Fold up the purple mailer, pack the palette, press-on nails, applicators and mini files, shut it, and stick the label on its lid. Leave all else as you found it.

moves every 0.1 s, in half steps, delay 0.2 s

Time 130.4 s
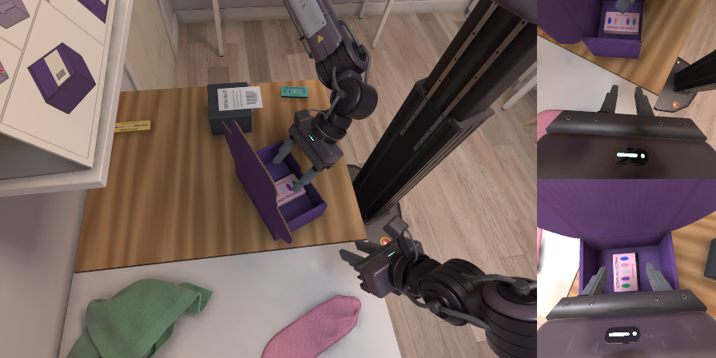C563 R517646328449581469448500586070e503562412 L548647285465582546586508551030e637552252

R513496600496470502500e496470577
R515498599496470502500e516478601
R514500597495470503500e529472612
R514500597495470503500e538462613
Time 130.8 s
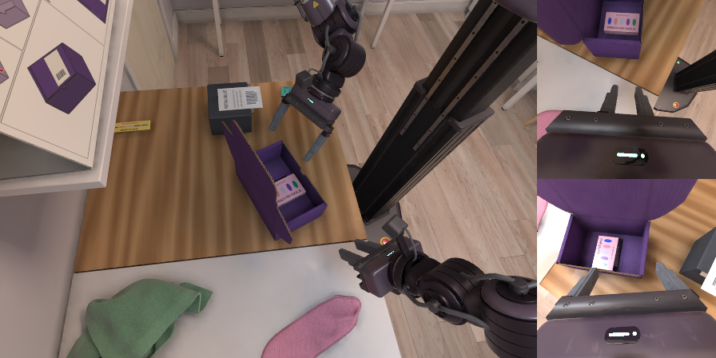C563 R519645348457579456431502572104e496551423 L548647285465582546586508550030e637552252

R516500596495470503500e543452609
R515500594495470503500e547444600
R515500594495470503500e547438588
R513500595495470503500e545440571
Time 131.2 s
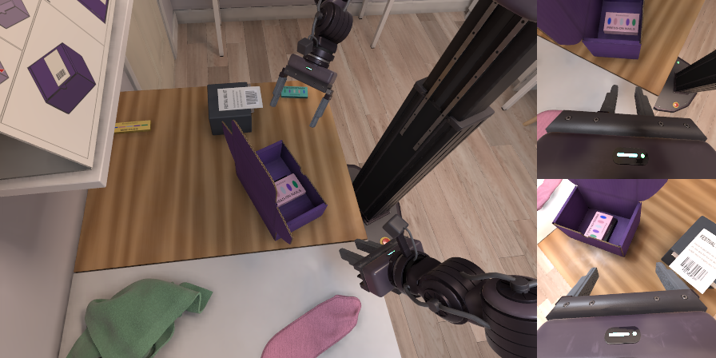C563 R522645370466576445416502554104e504543448 L548647285465582546586508550030e637552252

R513502595495470503500e542446557
R515508594495470503500e537454544
R514514593495470503500e529470528
R513522591495470503500
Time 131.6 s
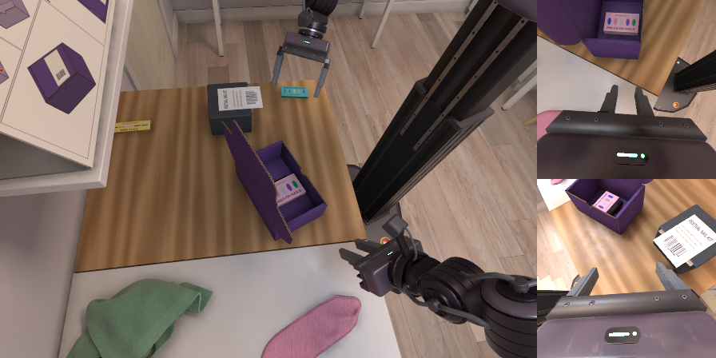C563 R525645391479573436406502533104e514530464 L548647285465582546586508550030e637552252

R512528585495472503500
R511532576496474502500
R510524552498480501500
R506514528498490501500
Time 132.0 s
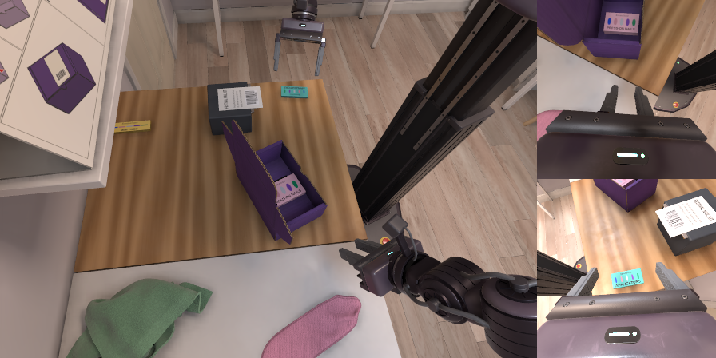C563 R527650411492571430401501511104e518527468 L548647285465582546586508550030e637552252

R504506512
hold
R502498499
hold
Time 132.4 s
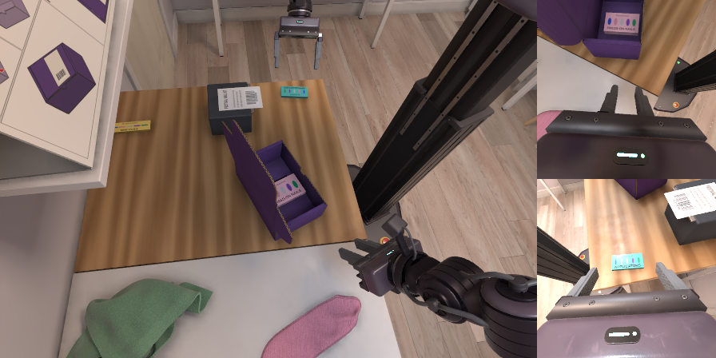C563 R529654419499569428400500502104e518530467 L548647285465582546586508550030e637552252

hold
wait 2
R503500496
hold
hold
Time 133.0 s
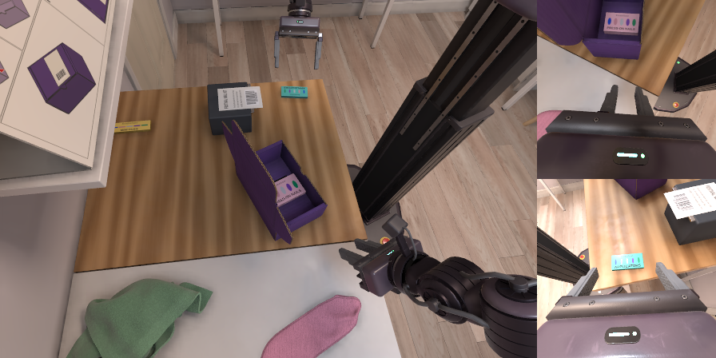C563 R529654419499569428400500502104e518529467 L548647285465582546586508550030e637552252

hold
R501526472e502526492
R500552445e499556478
R501552447
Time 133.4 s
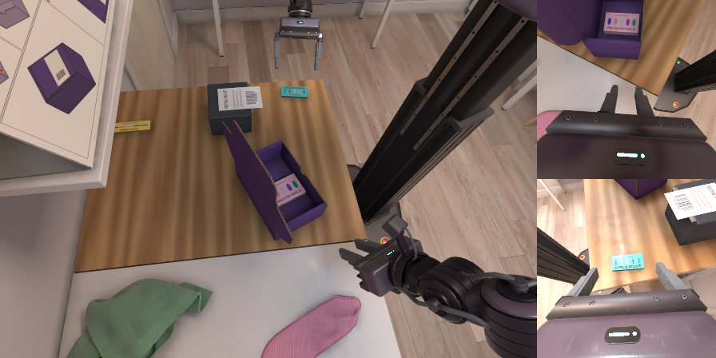C563 R529654418499569428400500502104e518530467 L548647285465582546586508550030e637552252

R500540462
R501528477
R502516487
R503508494
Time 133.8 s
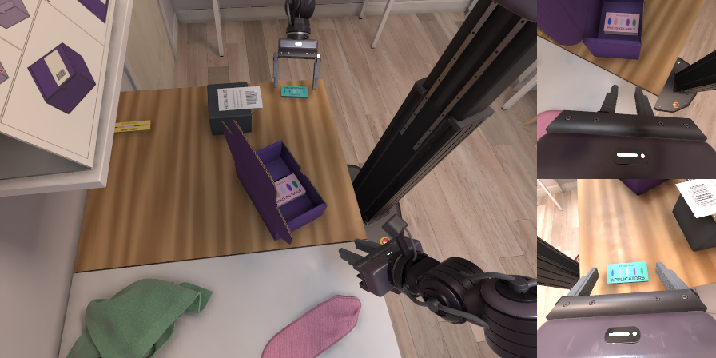C563 R528664408499569428400500502104e518541462 L548647285465582546586508551030e637552252

R502502499
hold
R501498502500500500471
hold
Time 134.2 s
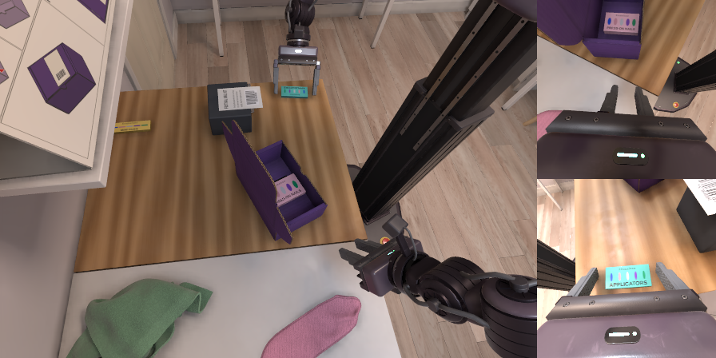C563 R528667406499569428400500502104e518543461 L548647285465582546586508550030e637552252

hold
hold
hold
hold
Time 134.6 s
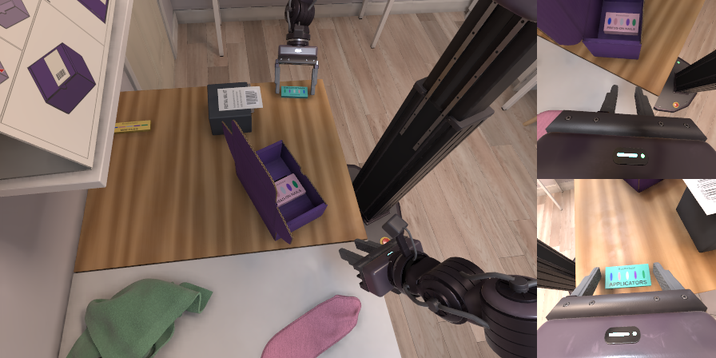C563 R528667406499569428400500502088e518543461 L548647285465582546586508550030e637552252

R502496499
R501486502
R502472508500500500496
R504456516
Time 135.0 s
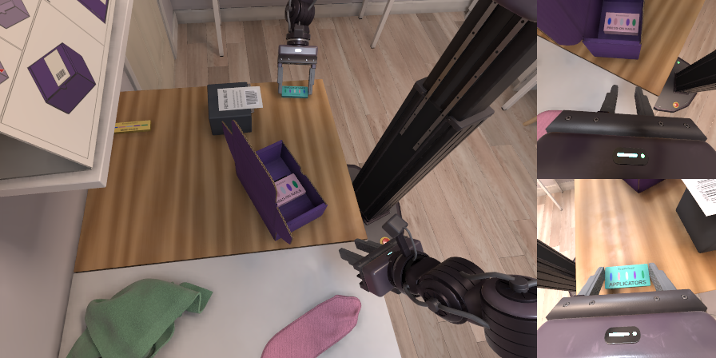C563 R528666406499569428400500502078e518543461 L548647285465582546586508550030e637552252

R502448521
R501462518
R502480508
R502492504
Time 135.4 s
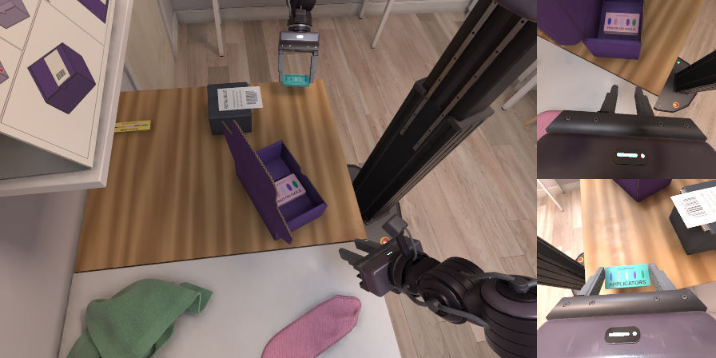C563 R528657410498570428400500502078e517534465 L548647285465582546586508550030e637552252

R501498502
hold
hold
hold
hold
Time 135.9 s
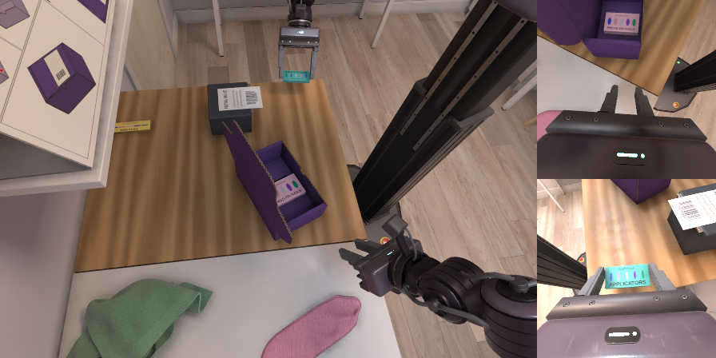C563 R528655411499569428400500502078e518532466 L548647285465582546586508550030e637552252

R493488458500514500500
R485478417502530499500
R482476403504534498500
R482476403502534499500
R483476405503534501500e490528481
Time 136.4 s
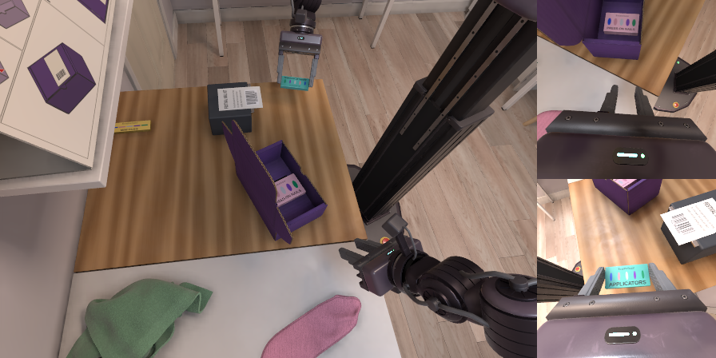C563 R526653399489570430401501516078e518532466 L548647285465582546586508550030e637552252

R483476405502534499500
R481478406502534499500
R481482406502534499500
R480486404502534499500
